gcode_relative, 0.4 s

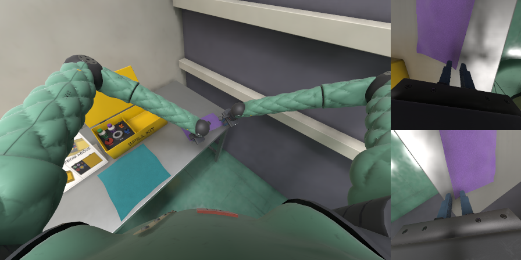R 730 -269 43, 35 17 -92, 82 42 39, 20. L 621 -42 42, 35 16 -92, -83 -40 -39, 20. Base. Head -5 52. Camera 143 -11 753, 61 -5 -79, -9 -100 0

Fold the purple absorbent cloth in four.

T1 G91 G1 X-14.4 Y-11.4 Z24.9 A-9.2 B-0.8 C23.0 S24.3
T2 G91 G1 X-2.2 Y2.8 Z26.4 A-3.6 B1.2 C7.6 S23.3
